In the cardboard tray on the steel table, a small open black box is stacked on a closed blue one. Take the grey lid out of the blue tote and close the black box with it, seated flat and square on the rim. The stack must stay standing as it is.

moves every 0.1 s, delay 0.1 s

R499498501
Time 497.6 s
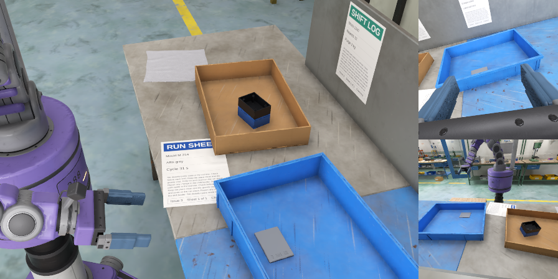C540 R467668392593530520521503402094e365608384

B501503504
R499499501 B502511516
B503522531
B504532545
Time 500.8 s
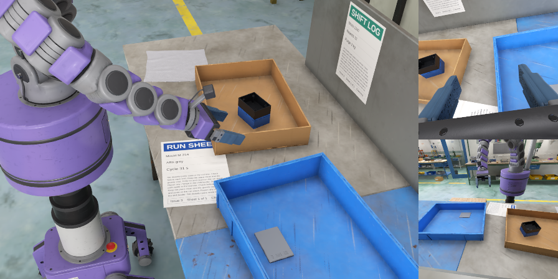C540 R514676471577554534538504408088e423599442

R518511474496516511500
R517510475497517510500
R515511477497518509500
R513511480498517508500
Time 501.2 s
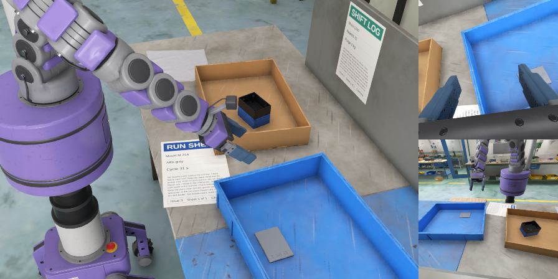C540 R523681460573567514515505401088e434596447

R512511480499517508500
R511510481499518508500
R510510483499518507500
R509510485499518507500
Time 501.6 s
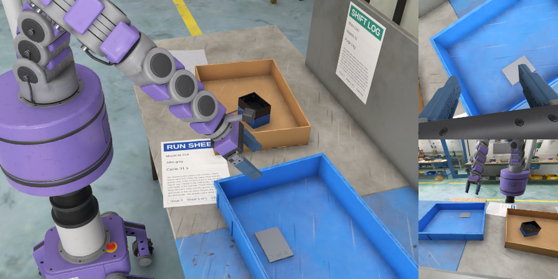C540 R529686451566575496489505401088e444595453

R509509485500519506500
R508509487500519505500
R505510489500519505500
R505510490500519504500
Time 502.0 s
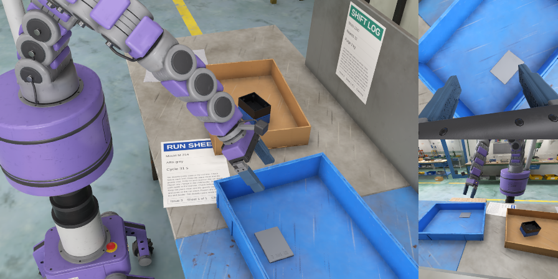C540 R533691445556581481463504407088e455596459

R504510491500519504500
R503510493500519503500
R503509493500519503500
R502510496500519503500
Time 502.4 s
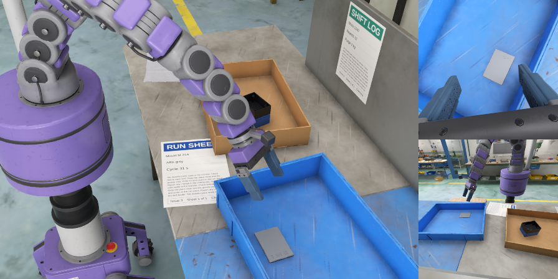C540 R535696440544584469438503421088e464600466

R500511496499519502500
R500511497499519501500
R499510497500519502500
R498511498499519502500
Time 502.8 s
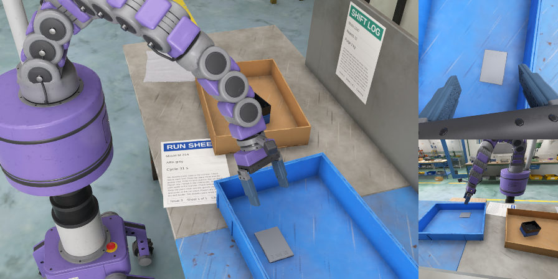C540 R536702438532585459419502441088e473605474

R498512500499518501500
R499510499499516501500
R498510499500512501500
R500506499500508500500
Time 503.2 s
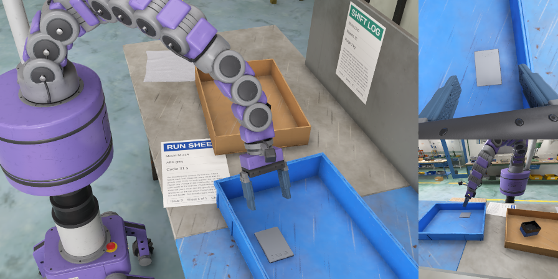C540 R536707437518586453407500463088e482611483

R499504499500505500500
hold
hold
hold
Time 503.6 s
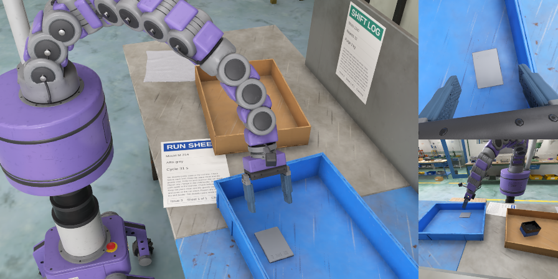C540 R536709437516587452405500469088e486614485

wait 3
R498497501
R497497502
R497497502
hold
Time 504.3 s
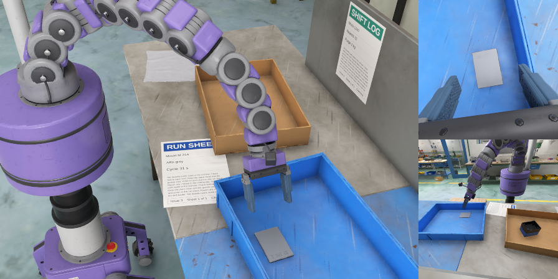C540 R536709437516587452405500469088e485614485

hold
R499499500
R502503496
R505510492
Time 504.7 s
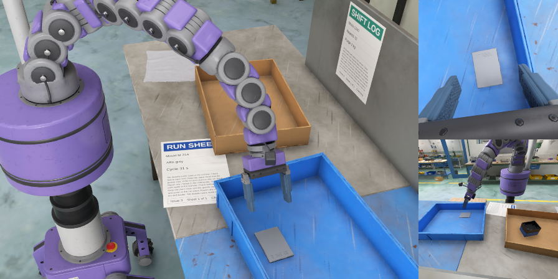C540 R536709437516587452405500469088e485614485

R508520487500499500500
R511528485
R509535485500499499500
R506537488
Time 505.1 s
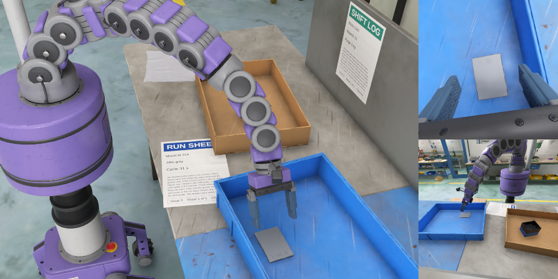C540 R540720431515587453405499468088e491623483

R503534491
R502528494499499499500
R502520497
R500514499
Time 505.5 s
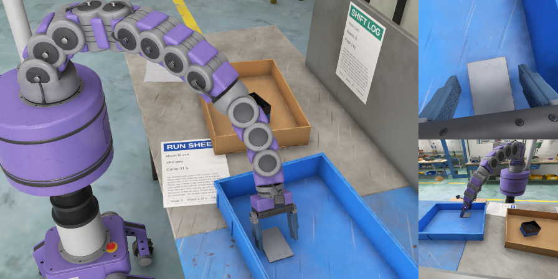C540 R542735427515587453405499468088e495637481

R499508501
R500502501
R500499501
hold
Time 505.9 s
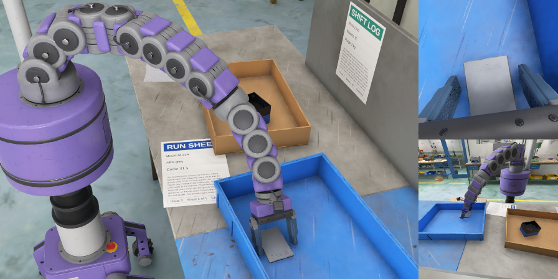C540 R542739427516587453405500467088e496642481

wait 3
R498498501500500500460
R498498501500500500460
R499498500500500500460
R499498500500500500460
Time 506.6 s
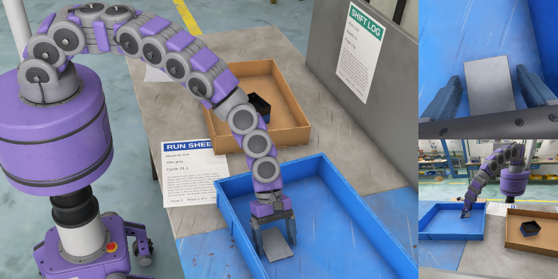C540 R542739427516587453406500467078e496642481

R499498501500500500460
R499498501500500500490
R499497501500500500490
R499490500500500500490
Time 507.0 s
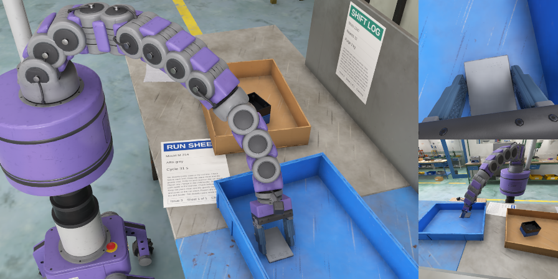C540 R542739427516587453405500467069e496642481

R499481500
R499467501
R498455502
R498447504
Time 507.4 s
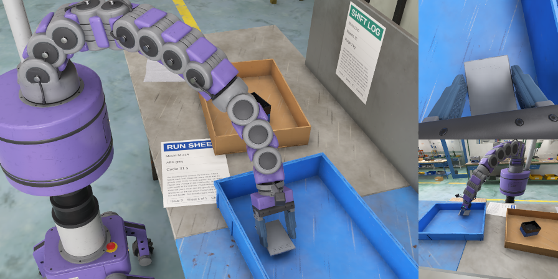C540 R542729427516587453406500467069e495635480

R498446508500500500500
R497455521
R495466536500499501500
R496476547500498501500
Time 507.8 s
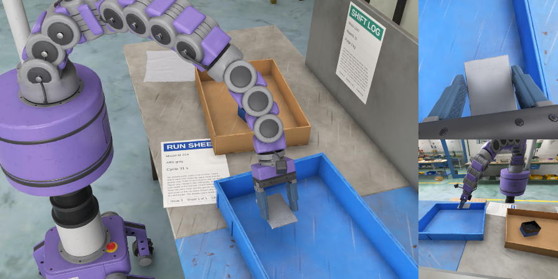C540 R542708434518586453406501466069e490617482

R494484551500498501500
R494490553500498501500
R494493553
R493496554501499501500
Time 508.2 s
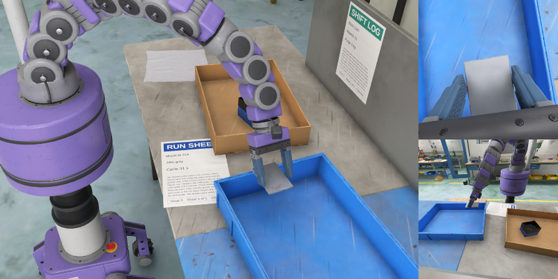C540 R541702456519586453407501463069e487607493

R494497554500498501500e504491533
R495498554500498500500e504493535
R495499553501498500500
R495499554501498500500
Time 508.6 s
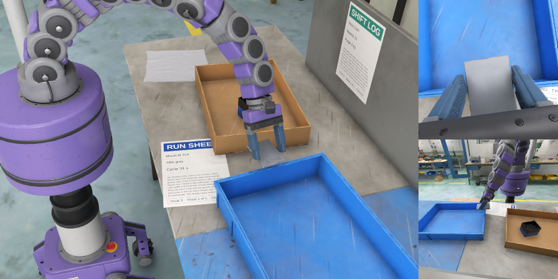C540 R539702480521586454408500460069e487602507

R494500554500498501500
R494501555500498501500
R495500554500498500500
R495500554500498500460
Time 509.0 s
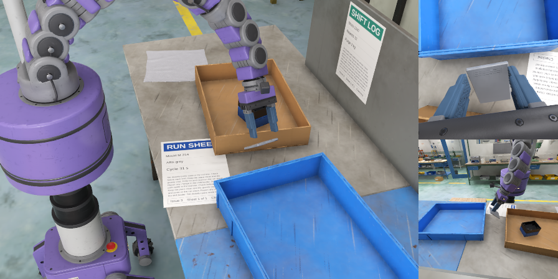C540 R538703503521587455410500457059e487601524

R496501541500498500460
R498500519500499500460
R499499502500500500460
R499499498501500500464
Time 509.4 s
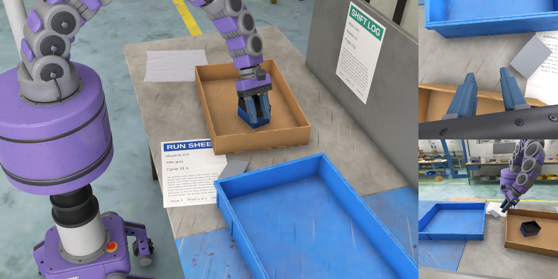C540 R537703517522586455411500455032e487602537

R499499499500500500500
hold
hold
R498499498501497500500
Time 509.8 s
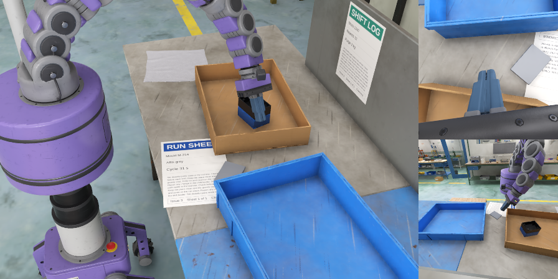C540 R537703517522586455411500455000e487602537

R497499496501493500500
R495500494502488501500
R493501493502484502500
R492502492502482502500
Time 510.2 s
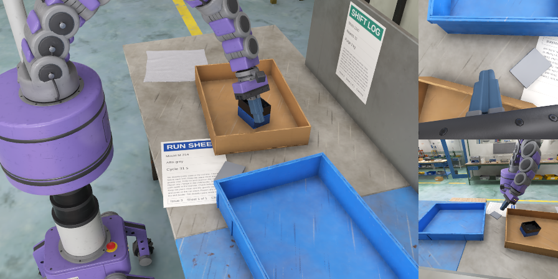C540 R536703516527587460417500444000e485600533

R492503492503481502500
R492503492503481502500
R492502493503481502500
R492502493502481502500
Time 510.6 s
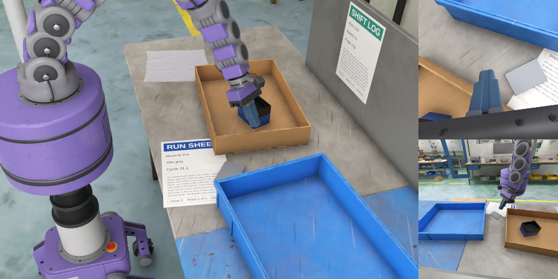C540 R533705513535589471437500423000e482597524

R491502492502481503500
R492503493502481503500e497497482
R491503492502481503500
R490504493502481503500
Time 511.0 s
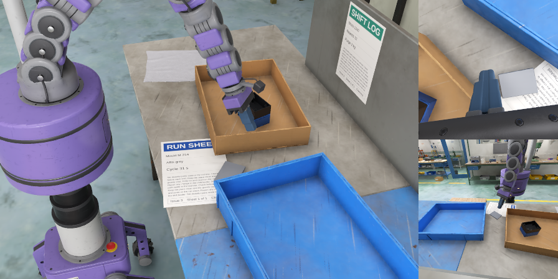C540 R529706510538591483461500408000e480595515

R490504493501481503500
R490505493501481502500e500502488
R491505494501481502500e501502491
R489506493501482503500e503502491
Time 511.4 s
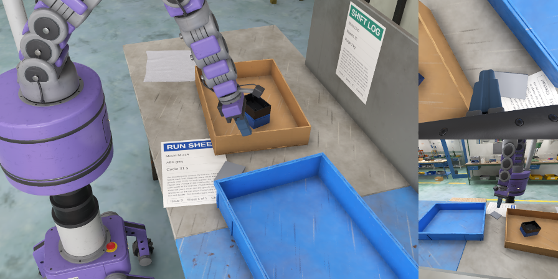C540 R526709507538592495489499401000e479595508

R490506494501482503500e503504491
R490508493500481503500
R490509493500481503500
R490511494500481502500
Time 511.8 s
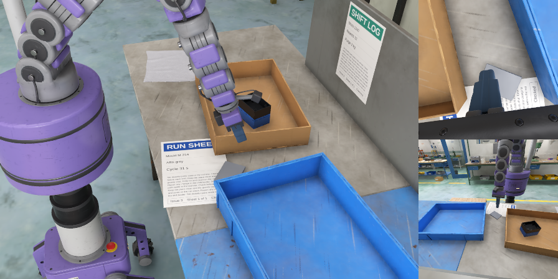C540 R522712504533594505517500401000e479596504

R491513493500481502500
R492517494500482502500
R492523495499482502500
R492533496499485502500
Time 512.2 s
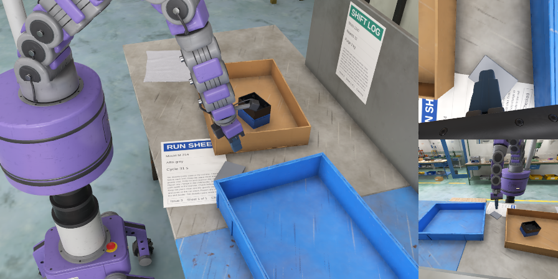C540 R519719502527595513544500410000e481602498

R494539497499489501500
R498535499499493500500
R499528500
R500519501
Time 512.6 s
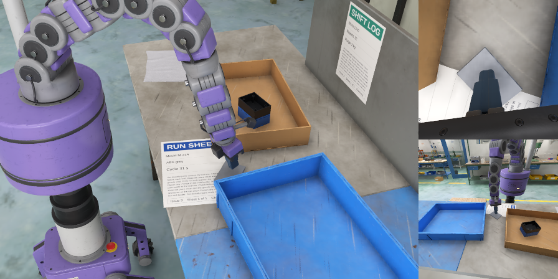C540 R517736501523596516557500418000e486616491

R499512501500500500500
R499505501
R498503501
R496503502
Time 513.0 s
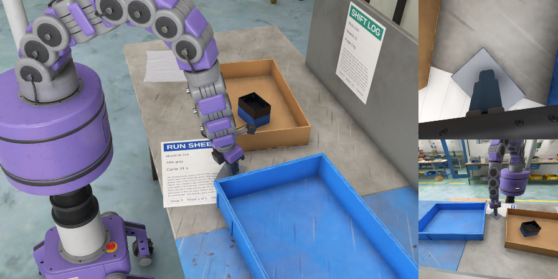C540 R517740501523596516557500418000e487622490

R492503502
R486503504
R481503505
R478503506
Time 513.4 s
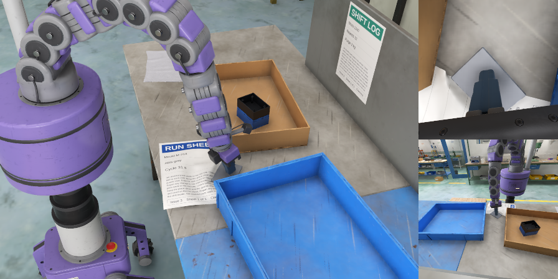C540 R514740501524596516557500418000e485622487

R478503506
R477503506
R476503507
R477503507
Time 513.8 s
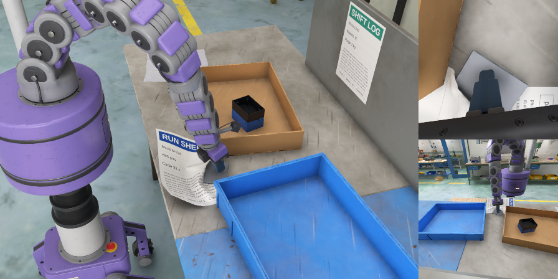C540 R505740503524596516557500418000e476623480

R479503506
R479503506e484509490
R480503506e487510492
R485503504e490508494
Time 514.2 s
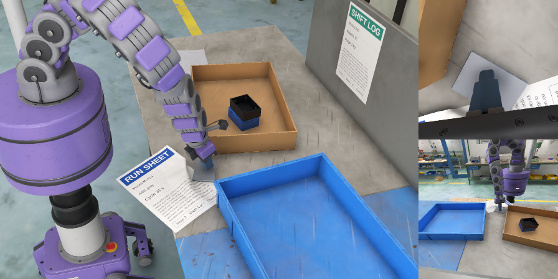C540 R497740506524596516557500418000e467626474

R490502503e494504496
R493495502
R496486501500499500540
R498472499498497500540
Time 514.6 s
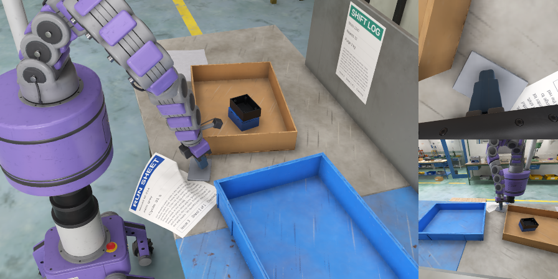C540 R493739507523596516557500418000e463627471

R498462495497493499540
R496460490496489498540
R493465488497485497540
R492473489500483496540
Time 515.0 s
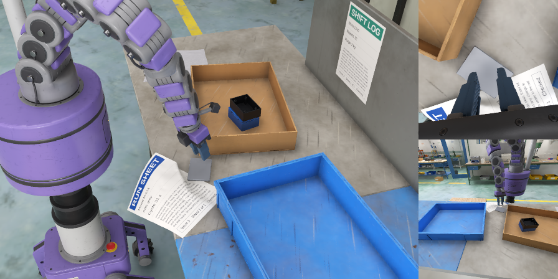C540 R492723504524596514567494426033e462611473

R493481488503482496540
R494486489506483497540
R494491490509484498533
R493494493510486499500
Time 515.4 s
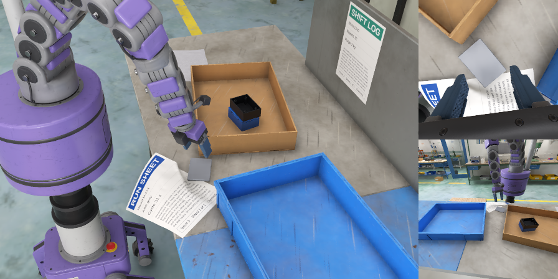C540 R489716499524593526584493446069e459602469

R493496495510488500500
R495497496508491500500
R497498498506495500500
R497499500
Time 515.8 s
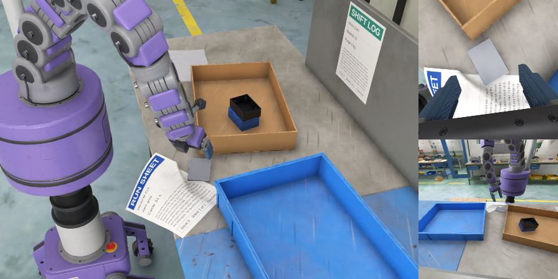C540 R487715496519589541591499459088e459602463

hold
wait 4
R499499501
R500499501
hold
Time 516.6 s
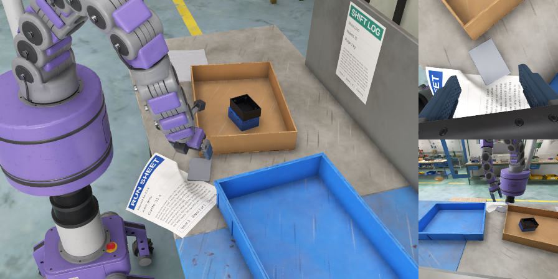C540 R487715496519588543592500460088e459603461

R499499500
hold
hold
R500500504500497500500
R501502507500493500500
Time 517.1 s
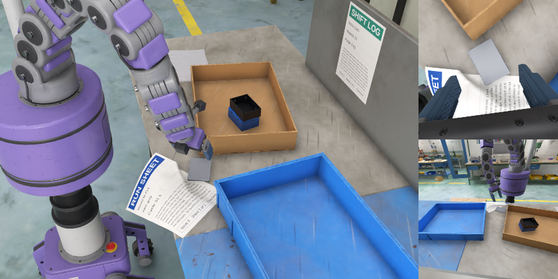C540 R487716496519588543592500460088e459603461

R503506512500489500500
R505509515500486500500
R505515518500484500500
R504522520500486499500
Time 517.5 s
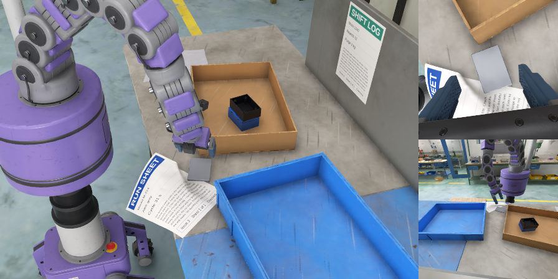C540 R489719502510588546597501478088e467605467

R502530518500490499500
R502532514500494499500
R500529510499497499500
R499525507
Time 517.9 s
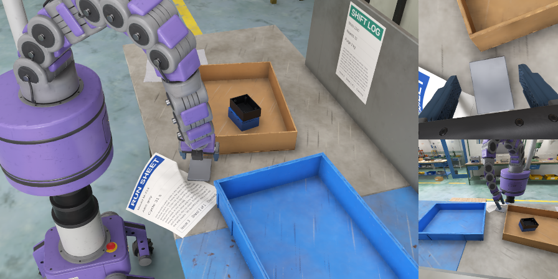C540 R491733509503588547600501492088e476617472

R498518505500500500500
R498513502
R499506501
R500502501
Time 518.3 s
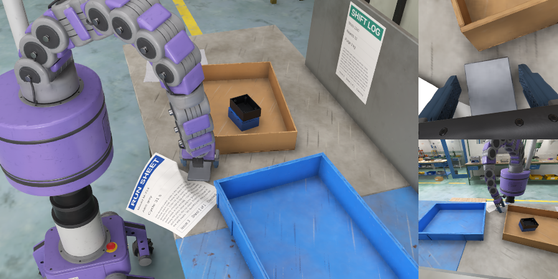C540 R491741510503588547600501493088e479626473

hold
hold
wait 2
R499499500500500500460
R499499500500500500460
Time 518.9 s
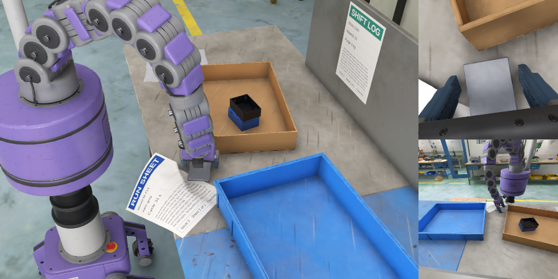C540 R491741511503588547600500492088e479627473

R499499500500500500460
R498499501500500500460
R498499501500500500460
R499499501500500500490
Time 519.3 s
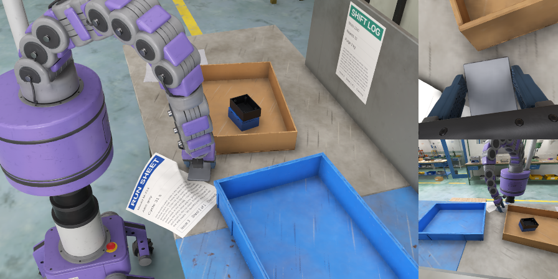C540 R491741510504588547600500492069e478627472

R500496500499501500490
R501491499499502500490
R505486498500506500500
R511484496501512500500
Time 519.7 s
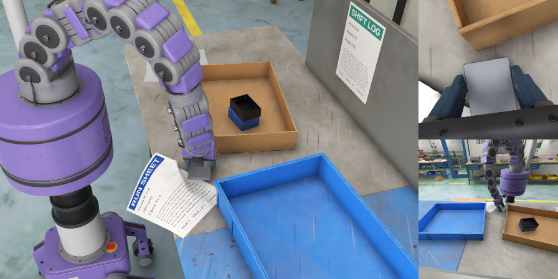C540 R492739510505589546599500490069e478626472

R516486495500516500500
R518490495500517500500
R519492496500518500500
R520494496500519500500
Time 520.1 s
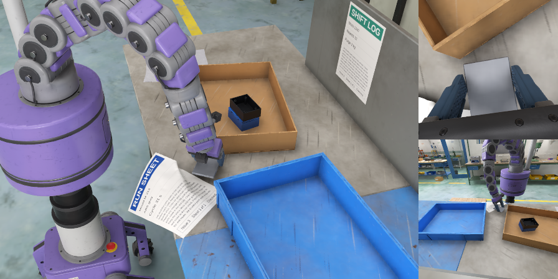C540 R499734507515588544594501466069e475621471

R520495497500518499500
R522496497499518499500
R523497497499519499500
R523498498500519499500
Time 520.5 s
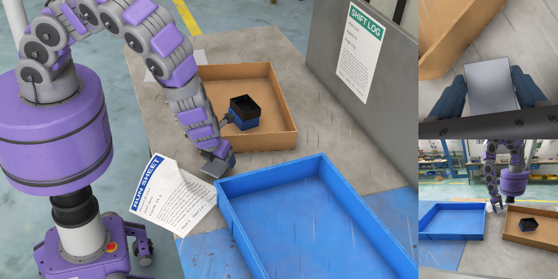C540 R509733506527588538581500441069e474621471

R523499498500518500500
R524499498499518500500
R525500499499518499500
R525501500499519499500
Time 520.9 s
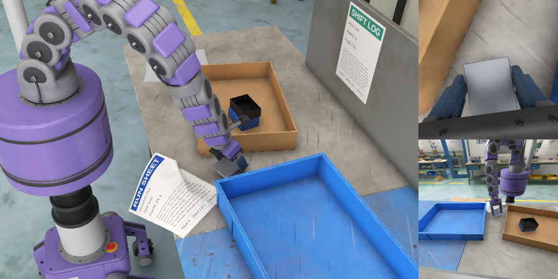C540 R520733505536589530562501422069e475622475

R526504500499519499500
R526507502499518499500
R523508501499516499500
R517510501499512499500
